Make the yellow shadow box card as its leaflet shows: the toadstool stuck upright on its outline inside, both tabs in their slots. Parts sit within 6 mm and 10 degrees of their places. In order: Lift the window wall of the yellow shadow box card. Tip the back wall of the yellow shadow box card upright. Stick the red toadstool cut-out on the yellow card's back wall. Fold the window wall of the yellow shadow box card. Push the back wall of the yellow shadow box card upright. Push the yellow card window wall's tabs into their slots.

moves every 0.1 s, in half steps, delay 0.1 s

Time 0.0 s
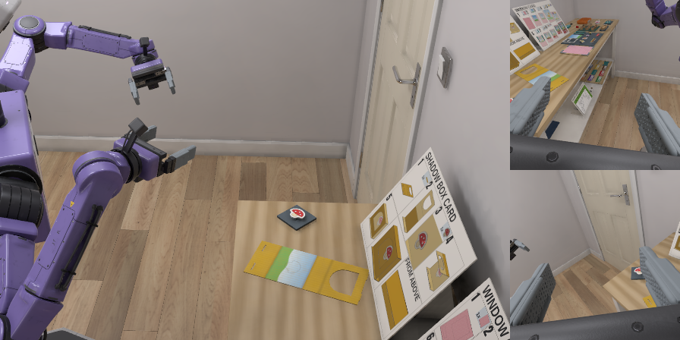C535 R461669514550516585584512448094e397720422 L432699624529519406406522475094e333674672

hold
B501500497
B505500488
B510500474
B515499461
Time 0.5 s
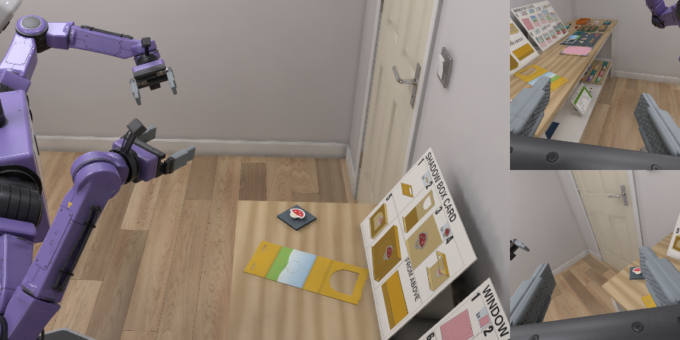C535 R461668512552516584583512446094e396720422 L434699623528519406405522477094e335674672

R504502498 L507502498 B520499449
R503502497 B524499440
L503500497 B527498432
R500500497 B529498425
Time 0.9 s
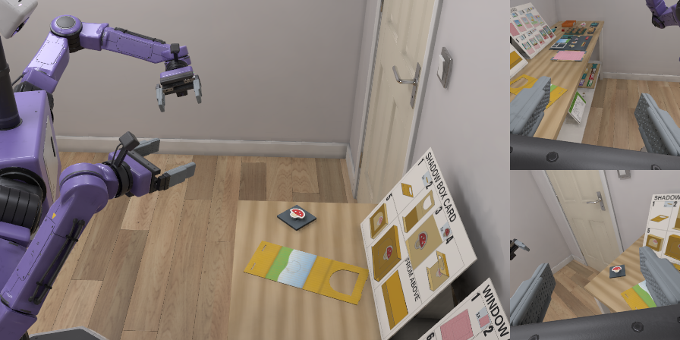C535 R464669497564516575574512434094e387720418 L454699610513519403403522491094e360674674

B531498420
B532498419
L501500498 B533497417
B532498420
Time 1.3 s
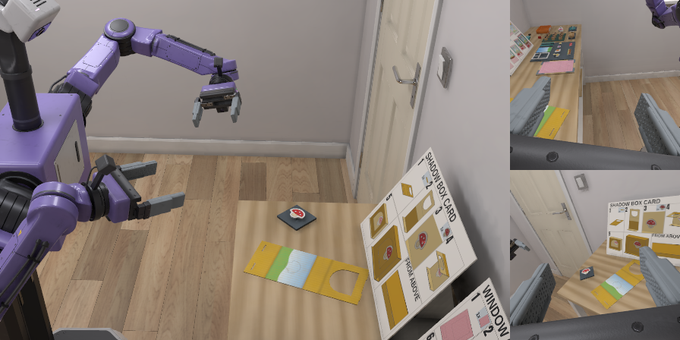C535 R463669473579516559558512419094e371721414 L479699586491519402403522513094e401674670

B530498425
B527498432
B524498438
B520499450
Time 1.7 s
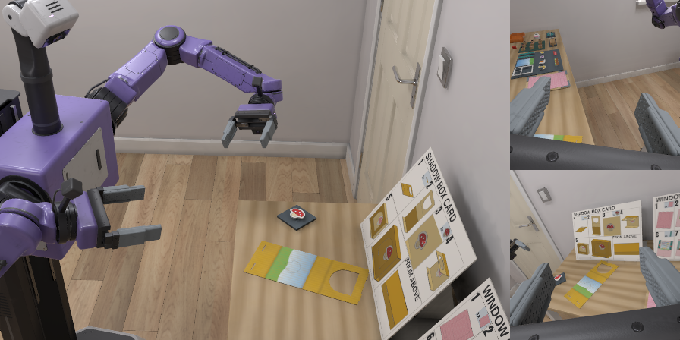C535 R458669452590516541539512409094e355721414 L497699559471519406408522533094e440674657

B515499462
R500500503 L497498503 B510499474
L496498505 B505499486
R499498504 L498498506
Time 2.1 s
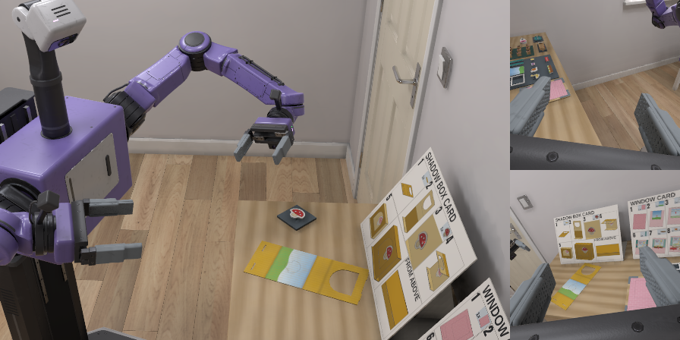C535 R454669442594516532530512405094e346721415 L504699545461520410412522542094e459674647

R500498503
hold
L500500500
hold
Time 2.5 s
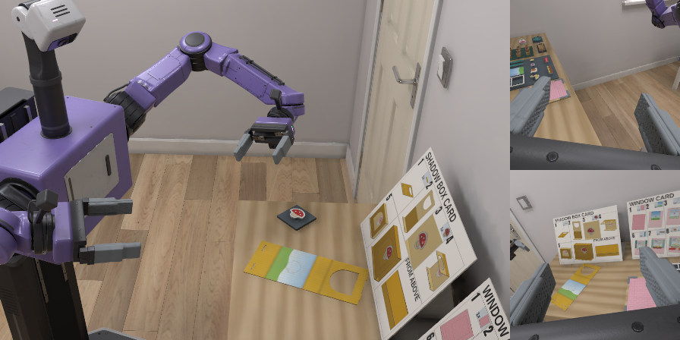C535 R454668443594516531530512405094e346720415 L504699546461519410412522542094e460674646

hold
R499500502
hold
hold
hold
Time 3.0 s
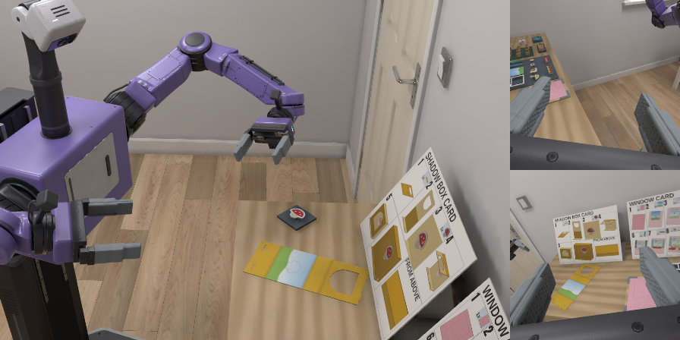C535 R454669443594516531530512405094e346720415 L504699545461519410412522542094e460674646

B500500500
L505498497500498500500
L516494490497492500500
L533488478494484501500
L552482468492476504500
L576476459489468504500
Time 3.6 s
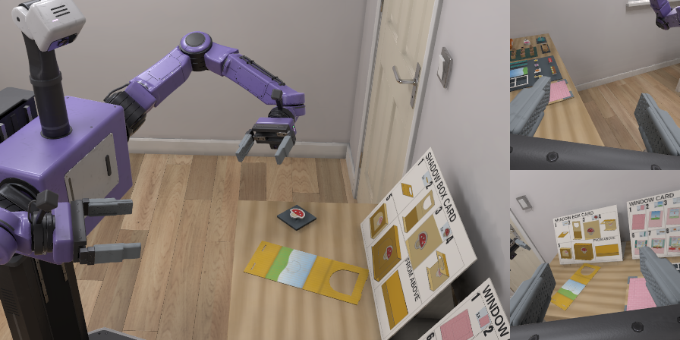C535 R454669443594516531530512405094e346720415 L506698544464518408411522539094e461674646

L598474451489458504500
L617476446489448504500
L637478444489440504500
L653484447491432505500
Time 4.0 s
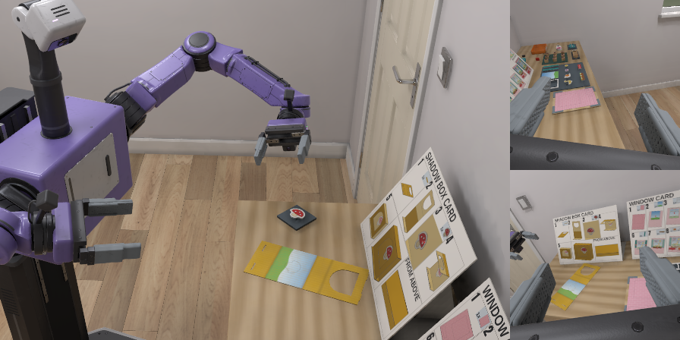C535 R454669443594516531530512405094e346720415 L517695538479513403405522523094e464672641

L664494452495428506500
L671508459501422508500e537486442
L672524468507420511500e538488435
L666542478513418516500e538492432
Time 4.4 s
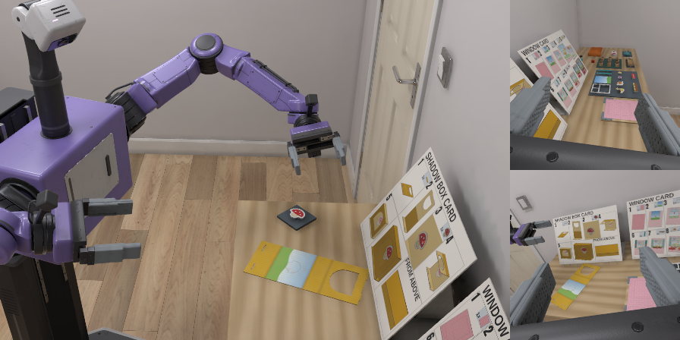C535 R454669443594516531530512405094e346720415 L545693529519509402403519483094e470671634

L654564489519418521500e539502431
L633584499525420526500
L609602507530426530500e537516430
L579616511535432536500e536520428
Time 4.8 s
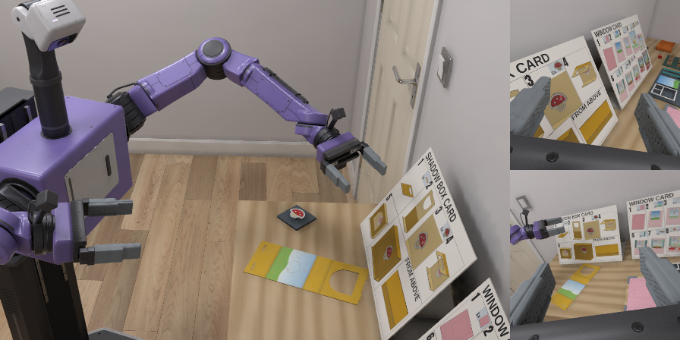C535 R454669443594516531530512405094e346720415 L570701526557520420418513445094e476670622

L551626514537438543500e533526429
L523634513536444551500e529528430
L498638519534450556500e526528431
L478634521530454558500e521528437
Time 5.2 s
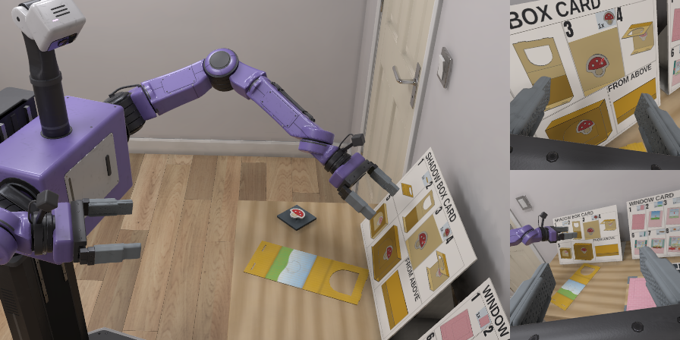C535 R454669443594516531530512405094e345720415 L581720528573547450439511421094e482673611

L461626519524460562500e519532443
L447610514520468561500
L440596507515476557500
L439576502512482549500
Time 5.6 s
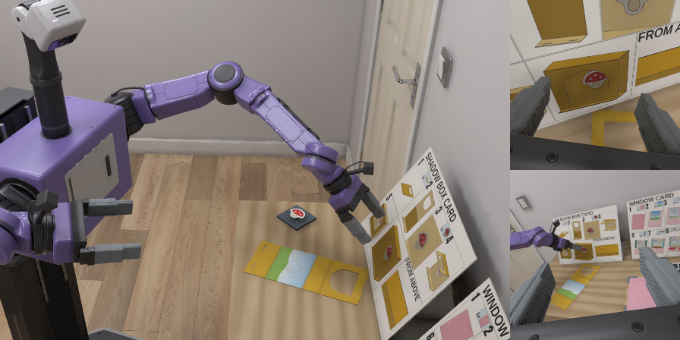C535 R454669443594516531530512405094e346720415 L576740531561575475456505410094e485678602

L446560500509486539500
L458540497507490529500
L473526498505494519500
L486512499
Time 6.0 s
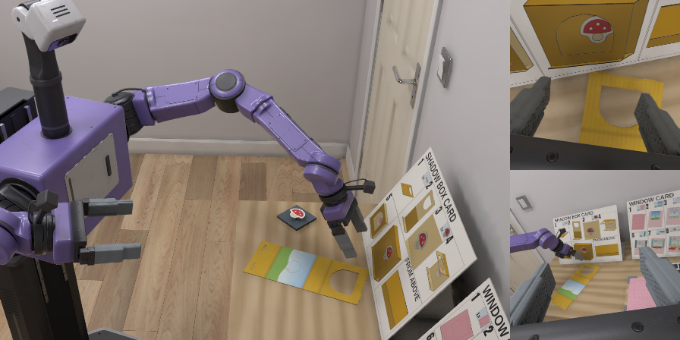C535 R454669443594516531530512405094e346720415 L567751531544589484464501407094e486681597

hold
hold
hold
L507526498500500500475
L514552496500500500460
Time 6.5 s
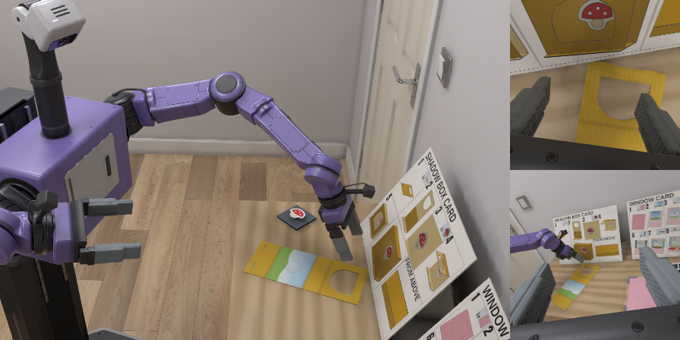C535 R454669443594516531530512405094e346720415 L566753530540591485465500406094e486681596

L519574495499502502460
L521580494497502500477
L515570497498500499500
L508558499
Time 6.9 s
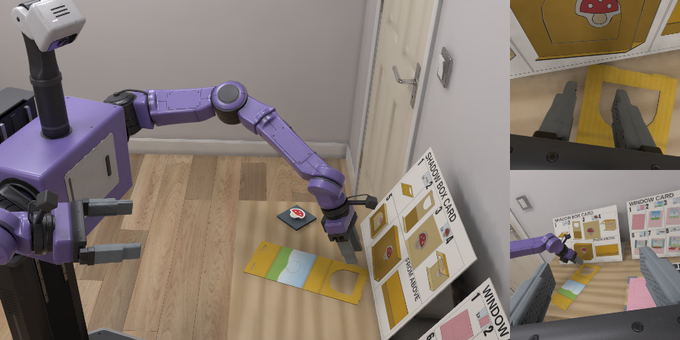C535 R454669443594516531530512405094e346720415 L568762530539591485464500407039e487688592

L503540500
L500530500500500500500
hold
L500512500
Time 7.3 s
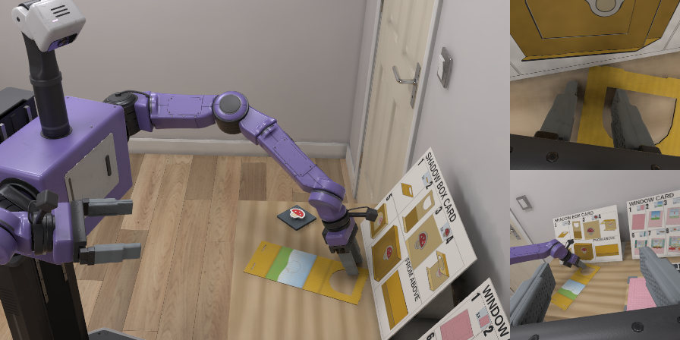C535 R454669443594516531530512405094e346720415 L569770530540591485465500406039e488693590

hold
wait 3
R506500499
R507500501
hold
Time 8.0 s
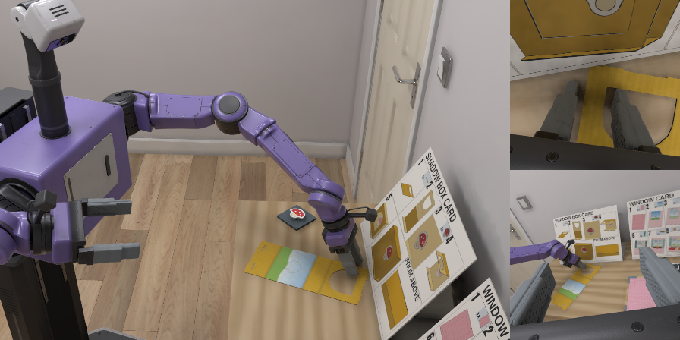C535 R454669443594516531530512405094e346720415 L569770530540590485465500406039e488693590

hold
hold
R530524527503492505497 L500506500499500502495
R556548554505482509493 L500502500499500502461
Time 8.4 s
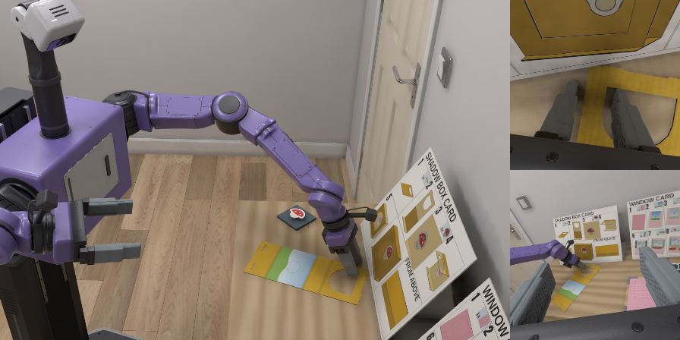C535 R454668443594516531530512405094e346720415 L569770530540590485465500406039e488693590

R577568579507474516500
R582574586509472518497
R581576587509472518500
R579578586510472516496
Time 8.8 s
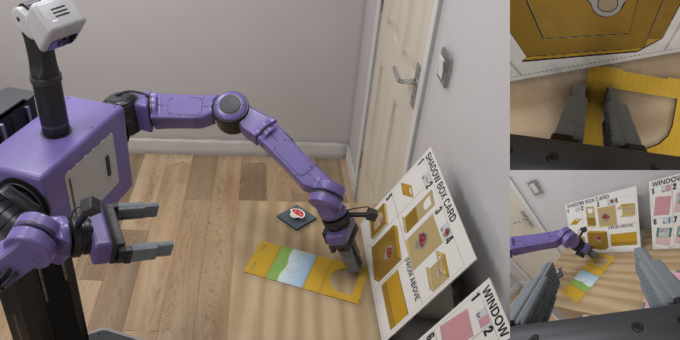C535 R466678455587522544541519411084e349713411 L569770530539591484465499406022e488693590

R579580586510472516500
R579580586509472518496 L500498500
R578580585509470518500 L500482500498500493500
R579582583509470518495 L499460502494500485500
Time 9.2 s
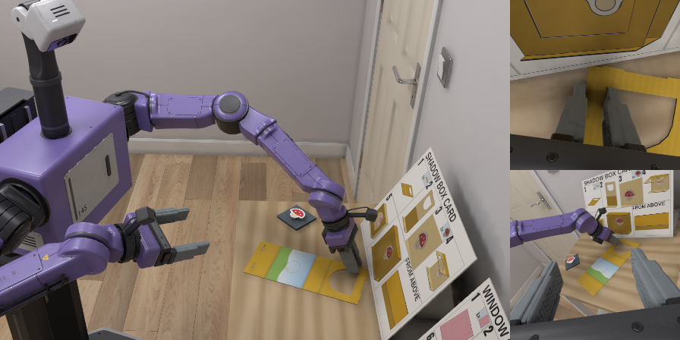C535 R478691469576527559553527419076e359697406 L569770529540591485465499406022e488693590

R578584582510470519500 L493430505490500471500
R575584582510470519495e642470503 L488402505485500462500
R573584584512470517500e647514507 L477388509483500455500
R571586584512468517494e645548513 L470386511481500453500e473430586
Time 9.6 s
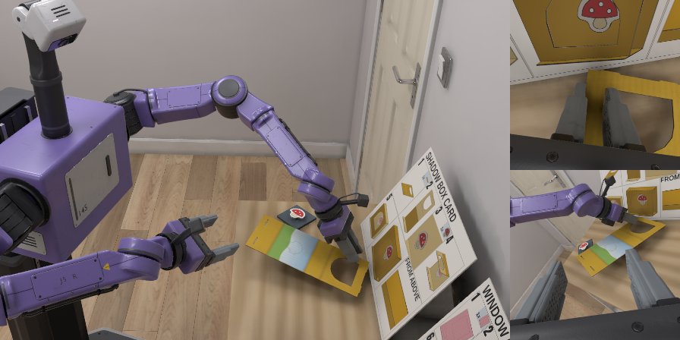C535 R491704482562532572562537431066e378682406 L568759530554582480465500406022e487685598

R570588581513468519500e638568521 L461390512481500453500
R567590579513466519494e634580533 L456394516480502452500
R565592575512466520500e628592546 L448396519481502451500e476482563
R562596572512466520491e622592559 L441400521481500451500e465490590
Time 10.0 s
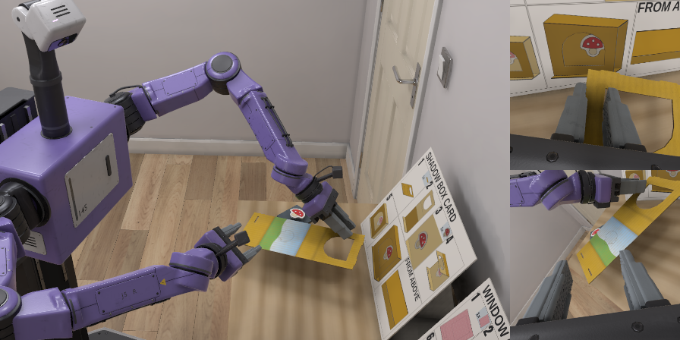C535 R502718495544533584569548446054e401690409 L562741532573563473464500407022e482675612

R556602567512466520500 L434402523481500451500e465500583
R550608562512466520489 L433410525480500452500e466508579
R542614553512468520500 L443426523482500459500
R534614546512470517500 L456448518486500470500
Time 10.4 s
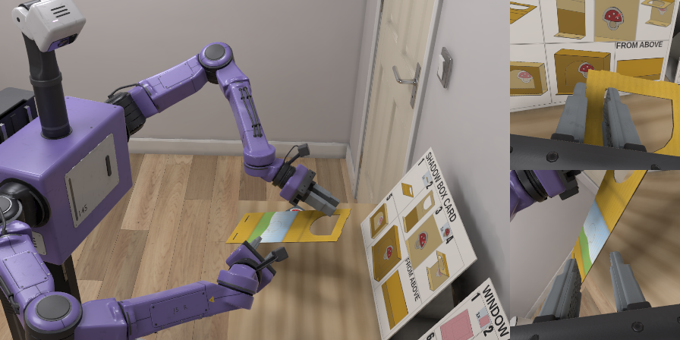C535 R511735505522531592571559463034e420704419 L552726536586539467464500407022e476674625

R527584546508480512500 L474470510
R523548550505490507494 L489488504498498490500
R522516555
R521504556500500500491 L499498502
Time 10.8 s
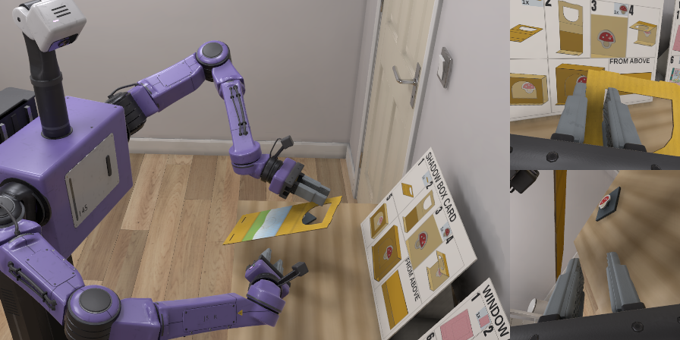C535 R515748513510528596571566474028e432713433 L547721538590528466464500407022e473675631

R519500549 L499498502500500500500
R517500540
hold
R504500511 L500500500
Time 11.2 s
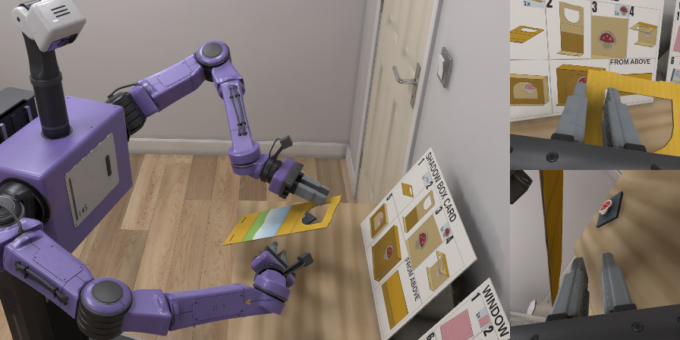C535 R518748520509528596571566474019e436714439 L547721538590528466464500407022e474675631

hold
hold
hold
R500500500500500500481
hold
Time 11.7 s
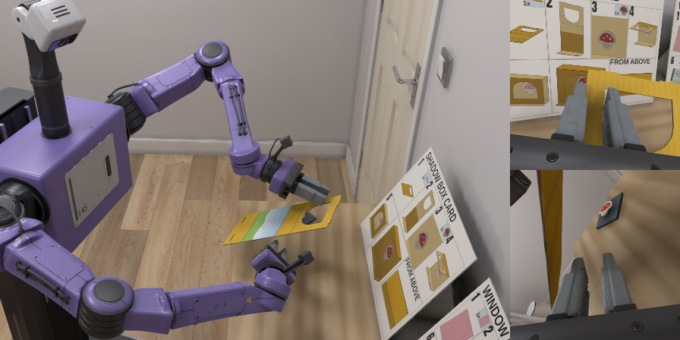C535 R518748522510528596571566474019e437714440 L547721538590528466464500407022e473675631

hold
R500498500
hold
hold
R500500500
hold
R497500500
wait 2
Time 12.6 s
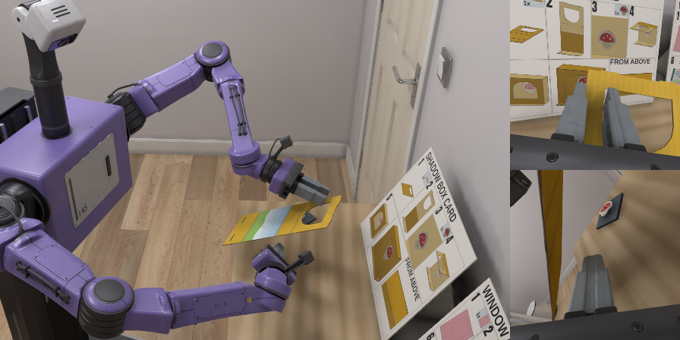C535 R518748522510528596571566474000e437714440 L547721538590528466464500407022e473675631

hold
hold
R491500480500500500528
R483498460500500503534
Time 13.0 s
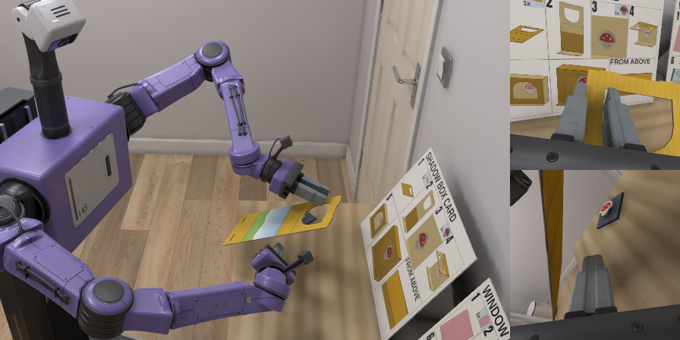C535 R518748522510528596571566474000e437714439 L547721538590528466464500407022e474675631

R471490450504500511500
R463478454508500522500
R459468471513500534500
R460462485515500541500e482498475
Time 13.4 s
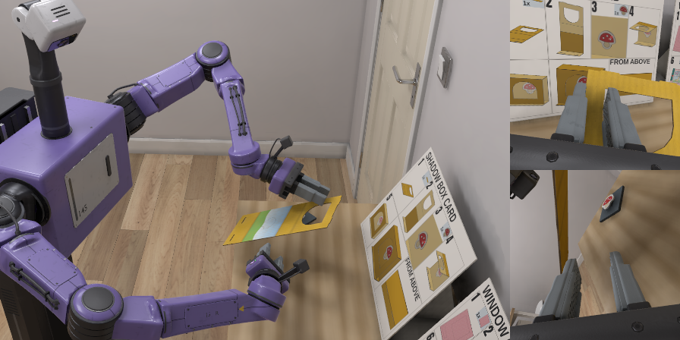C535 R514746515508526596566571475034e433713434 L547721538590528466464500407022e473675631

R466460503517498542500e487506487
R474464512515498538500e489510494
R485476524511498527500
R500486531506500515494
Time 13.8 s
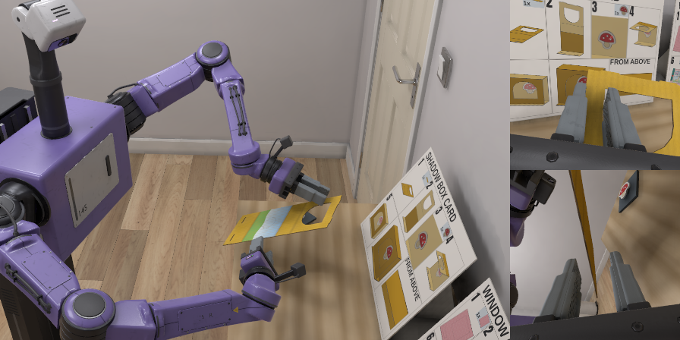C535 R509740515503519598548586482034e430714431 L547721538590528466464500407022e474675631

R511496540
R517498545502500501489 L500500500
R515500541500500500500
R512500533
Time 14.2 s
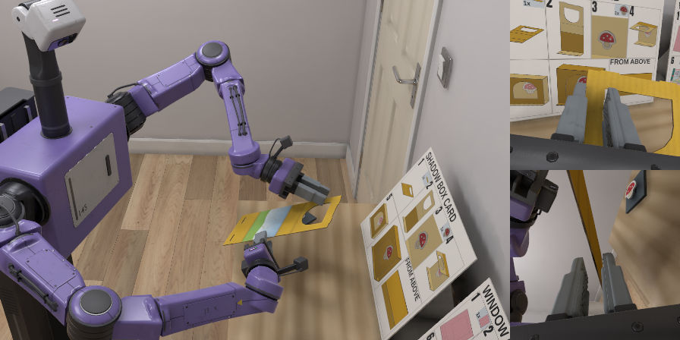C535 R510739521502518598544588484019e432714434 L547721538590528466464500407022e474675631

R508500519
hold
hold
hold
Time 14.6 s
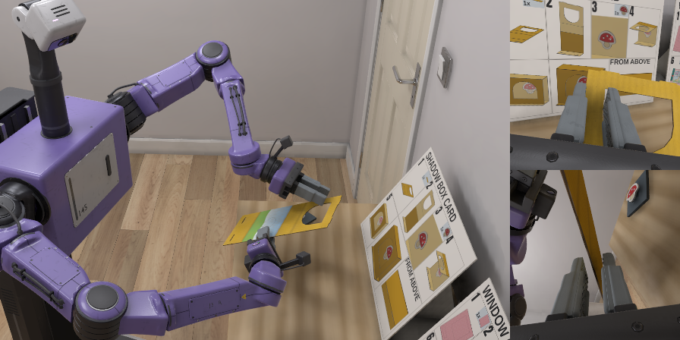C535 R511739524502518598545588483019e435715437 L547721538590528466464500407022e474675631

R500500500500500500481
hold
hold
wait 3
L500500500500500500518
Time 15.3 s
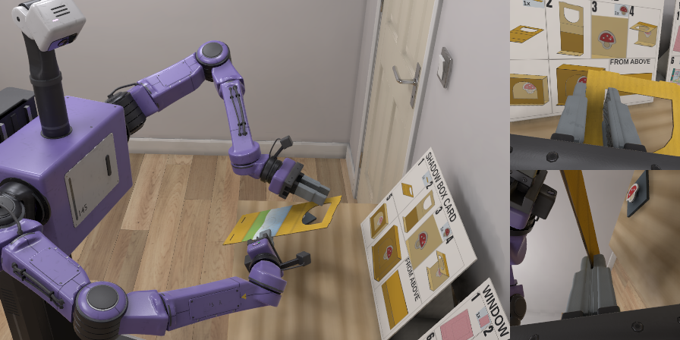C535 R511739524502518598545588483001e435715437 L547721538590528466464500407022e474675631

hold
hold
hold
L491498511500498503500
L477494528498492509500
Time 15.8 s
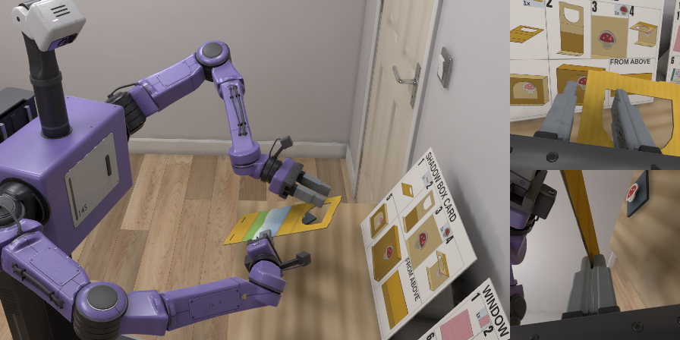C535 R511739524502518598544588483001e435715437 L547721538590528466464500407040e474675631

R499498502 L469494547496484515504
R499498502 L474498559496476520500
R503506500496500492500 L485506565497470526506
R515518494492500478500 L497512567496468530500
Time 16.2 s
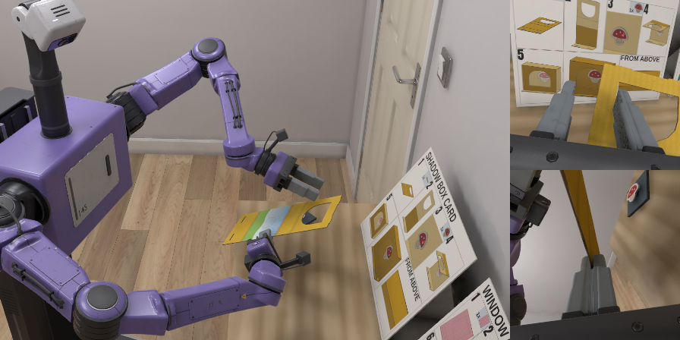C535 R511739524502518598545588483001e435715437 L543720545590534473473496404047e471674635

R523532491488500467500 L502516567495466532503
R530538489485500459500 L504520568493464533500
R529538490485500459500 L502522569495464532503
R527534489485500462500 L499526567495464532500
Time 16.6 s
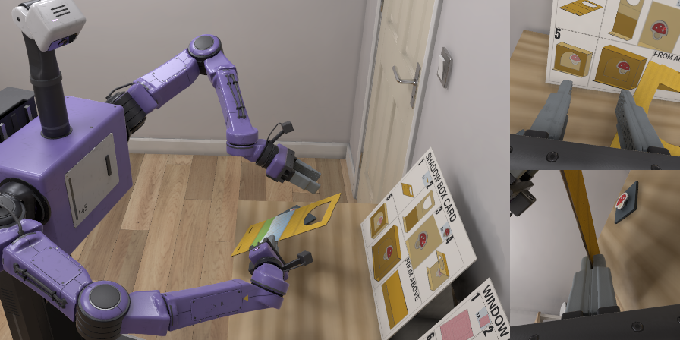C535 R515744523505523597559578478001e435715438 L543723556586549488492489401053e468673638

R520528491484500463500 L496530564496464533503
R514522493483502460500 L493534562495464535500
R507516498482502456500 L493536559495466535503
R500514500481500453500 L490540556495466532500
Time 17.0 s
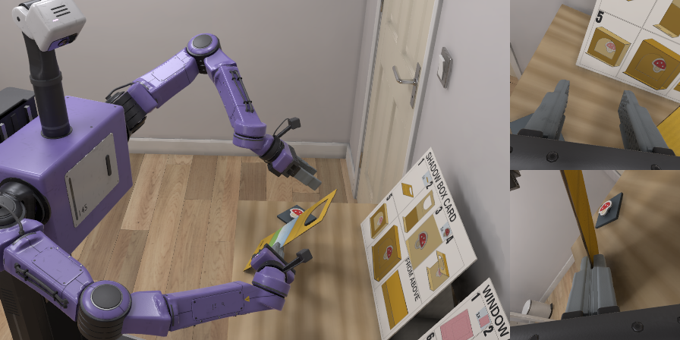C535 R518748522511530595574561472001e436716439 L543728566577564503514487402059e467673639

R493516502483500452500 L488544552495466532503
R490518502483500452500 L486548551495464532500
R486520504483500452500 L486550545495464532504
R484520507480500452500 L483554540495464532500
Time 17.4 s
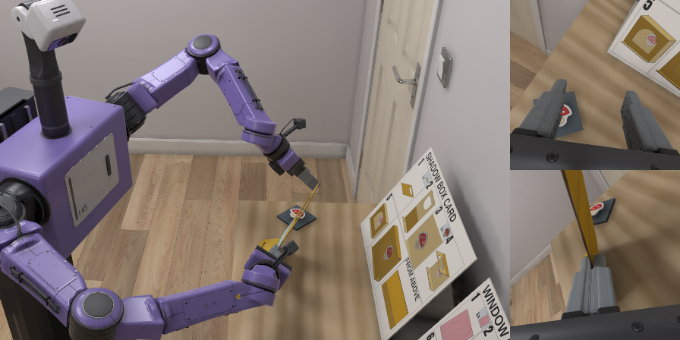C535 R517751522520535592587537467001e433717435 L541735575563576513535488407066e467673639

R480522509480500452500 L482556534495464532500
R477524509480500452500 L480560530495464535500
R482520506e483506483 L482562524495466535506
R497512500498500493500e497502497 L482562519493466533500
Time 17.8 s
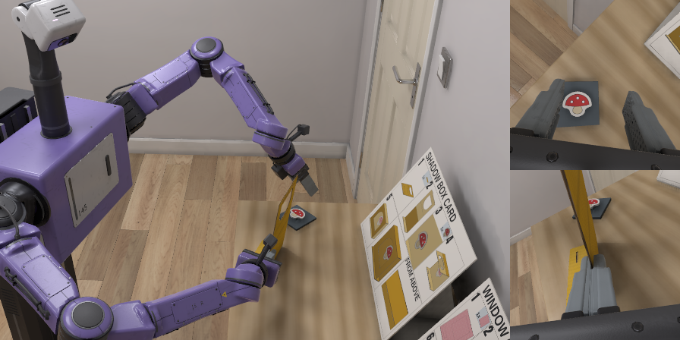C535 R514754523530538588593509464001e429719431 L538744580545587522554493416072e469674637

R511506496508500519500e513498513 L487552513496472527500
R519508492513498534500e524498525 L492534506
R523510491515498541500e526502532 L497516503499492507500
R523512491517500542500e526504534
